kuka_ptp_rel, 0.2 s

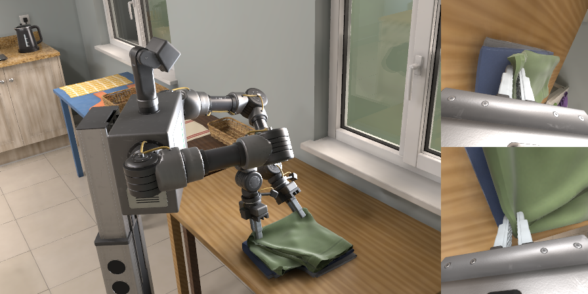R joints 92 -16 -121 105 -69 -6 -5, 366 9 824, 10 -15 -98, 56 -81 18, 11. L joints 77 37 -117 112 -14 -36 -4, 531 114 825, 50 -46 -73, 42 -61 67, 8. Torso joints 745. Base. Camera 355 -1389 1836, -6 90 -43, 100 3 -8

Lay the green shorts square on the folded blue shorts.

R: PTP_REL {A1 -0.69, A2 -1.20, A3 -0.30, A4 -0.68, A5 -0.17, A6 -0.65, A7 0.78}
R: GRIP(6.1)
L: PTP_REL {A1 -0.57, A2 0.71, A3 -0.22, A4 0.16, A5 0.94, A6 0.06, A7 -1.15}
L: GRIP(4.6)
